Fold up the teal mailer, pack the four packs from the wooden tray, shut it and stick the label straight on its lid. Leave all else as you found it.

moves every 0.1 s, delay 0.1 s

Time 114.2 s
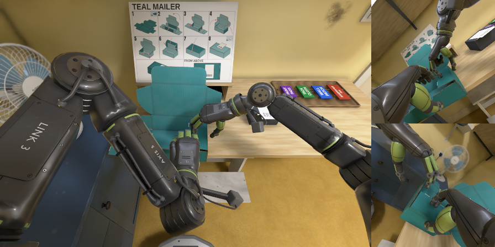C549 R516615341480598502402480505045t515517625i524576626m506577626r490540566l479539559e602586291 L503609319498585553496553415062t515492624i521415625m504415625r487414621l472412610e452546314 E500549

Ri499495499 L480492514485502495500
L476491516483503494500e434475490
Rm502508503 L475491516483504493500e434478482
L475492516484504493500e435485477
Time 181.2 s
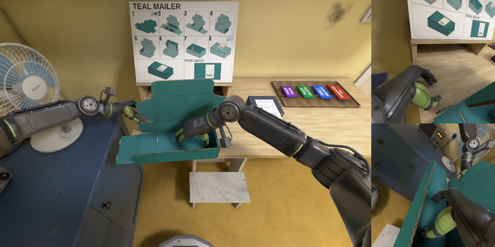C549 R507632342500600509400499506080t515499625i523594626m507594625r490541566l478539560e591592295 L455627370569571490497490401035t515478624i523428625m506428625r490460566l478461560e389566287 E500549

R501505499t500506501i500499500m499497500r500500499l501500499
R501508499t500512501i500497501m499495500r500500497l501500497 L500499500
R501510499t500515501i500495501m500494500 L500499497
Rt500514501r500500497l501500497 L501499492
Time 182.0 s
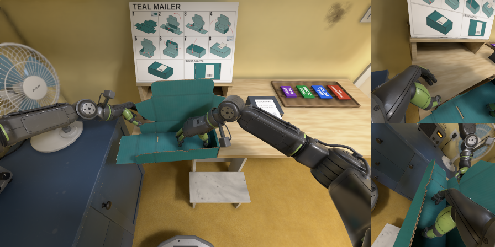C549 R507632343500600509400500507078t515499625i524595626m506588625r490540561l479539555e591592296 L455627366570571491498490401035t515478624i523428625m506428625r490460566l478461560e386565284 E500549

Rt500506500m500503500r499501498l500501499 L506498479501498499500
Rt500505500i500499500m500503500r499501500 L510498482502497499500
Rt500504501r500501501l500501501 L512498484502497498500
Rm500502500r500500502l500500502e500503498 L513498487501499497500e500495500
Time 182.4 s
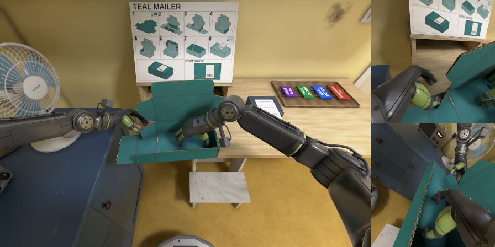C549 R507633343500600509400499507080t515498624i524595626m506591625r490541559l479540554e591592296 L458627358571571496502492400034t515477624i523428625m506428625r490460566l478461560e383557282 E500549

Rt500504501r500500503l500499503 L513499492501499498500e496518493
Rt499503500 L511500495502498498500t501502500e495524490
Rt499505500r500500502 L513498497503499497500e497527490
L515498500504500496500t501502500e500526493
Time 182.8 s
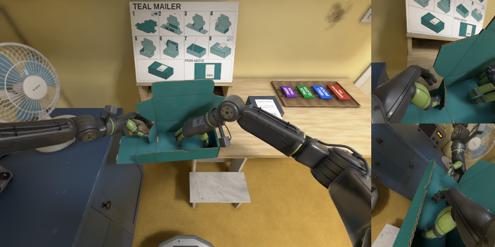C549 R507632343500600509400499506081t516497624i524594625m506593625r490541562l478539556e591592296 L463626354573568499503495400034t514478624i523428625m506428625r490460566l478461560e382560280 E500549

L515499503504500496500e503522497
Rt500504501 L513499505503499497500e505516501
L508499504e503508501
Rl501500501 Lt501499500e501504500
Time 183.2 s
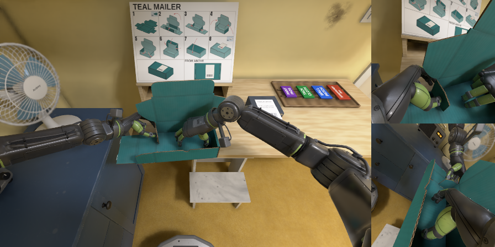C549 R507633343500600509400499507082t515497624i524594625m506593625r490541563l478539557e591592296 L469626355577564503504500400037t514480624i523428625m506428625r490460566l478461560e383570279 E500549

Rr500500501 Lt501498500
Rt500503500
Lt501497500
hold
Ri500501500m500501500r500499501l500500501 L501500500
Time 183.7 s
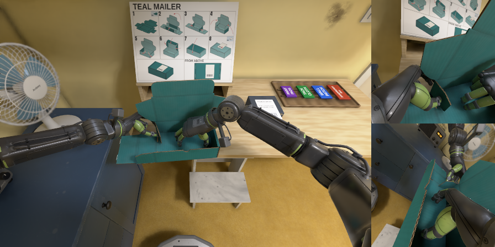C549 R507633343500600509400499506082t515497624i524594625m506593625r490541564l479539558e591592296 L470626356577564503504500400037t515480624i523428625m506428625r490460566l478461560e384571279 E500549

L501500501t501497500
L501500501
hold
Lt501498500
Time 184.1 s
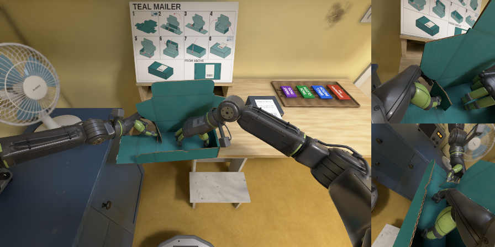C549 R507633343500600509400499506082t515497624i524594625m506594625r490540565l479539559e591592296 L470626356577564503504500400035t515478625i523428625m506428625r490460566l478461560e384571279 E500549

hold
L503500500t500494500i500505500m500505500
L506500499
L508500499t500494500i500505500m500505500
